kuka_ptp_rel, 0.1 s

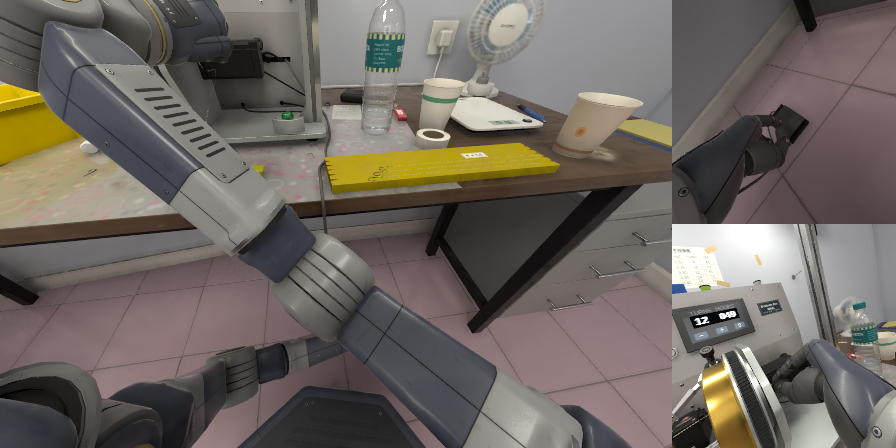R joints -56 98 -21 42 133 84 -82, 525 265 914, 77 48 -42, 63 -66 41, 0, tips 15 42 125, 24 48 125, 7 48 126, -10 42 57, -22 41 52. L joints -3 27 -69 55 -7 -50 70, 455 -53 118, -5 0 -100, -99 12 5, 0, tips 33 -78 94, 29 -110 121, 5 -41 64, -9 -38 59, -22 -38 54. Torso joints 78. Base. Head 6 43. Camera 115 9 944, 73 7 -68, 10 -100 0

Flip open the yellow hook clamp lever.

R: PTP_REL {A1 0.01, A2 0.04, A3 0.01, A4 -0.06, A5 0.01, A6 -0.02, A7 0.00}
L: PTP_REL {A1 4.08, A2 -2.14, A3 -2.86, A4 6.45, A5 -1.20, A6 -4.10, A7 -1.64}
